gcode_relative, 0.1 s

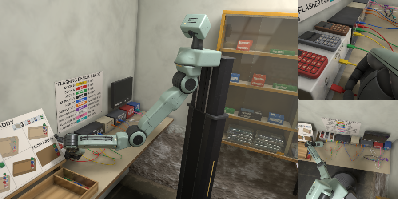R 673 -261 27, 35 -34 -87, -81 -58 -10, 0, tips 22 45 129, 25 62 131, 8 54 77, -14 51 68. Base. Camera 847 951 817, -47 -82 -31, -88 48 7

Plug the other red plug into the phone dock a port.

G91 G1 X1.0 Y-3.0 Z-0.2
